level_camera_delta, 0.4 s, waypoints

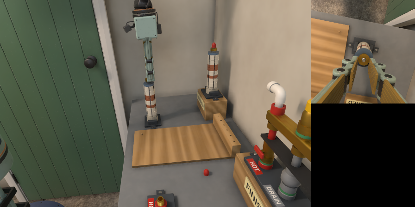R -49 291 834, 0 100 0, -10 0 100, 26. Base. Camera 534, -4 46 89, 100 9 0

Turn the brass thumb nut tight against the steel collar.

R499500496500544500488 B500500500
